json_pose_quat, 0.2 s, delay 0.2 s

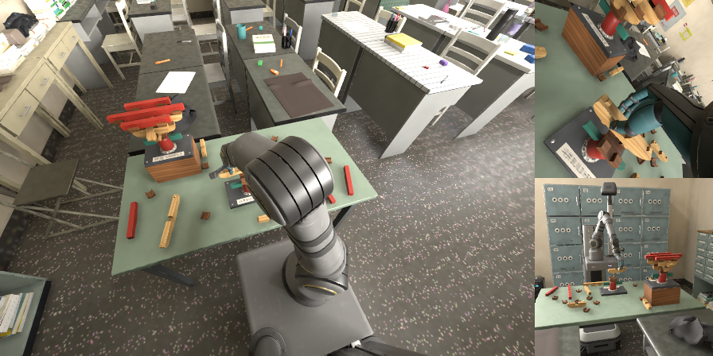R 477 141 189, 1 -3 -100, 99 17 0, 15, tips 14 25 105, 18 53 105, 3 52 106. Base. Head -17 55. Camera 8 138 766, 55 -17 -82, -30 -96 0
{"arm": {"position": [0.477, 0.141, 0.189], "rotation": [0.012, 0.646, 0.764, -0.010], "gripper": 0.015, "thumb": [0.014, 0.025, 0.105], "index": [0.018, 0.053, 0.105], "middle": [0.003, 0.052, 0.106]}, "base": [0.000, 0.000, 0.000], "head": [-0.300, 0.958]}

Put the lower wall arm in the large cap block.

{"arm": {"position": [0.482, 0.105, 0.171], "rotation": [0.014, 0.691, 0.722, -0.015], "gripper": 0.000, "thumb": [0.015, 0.041, 0.100], "index": [0.018, 0.045, 0.103], "middle": [0.003, 0.046, 0.103]}}
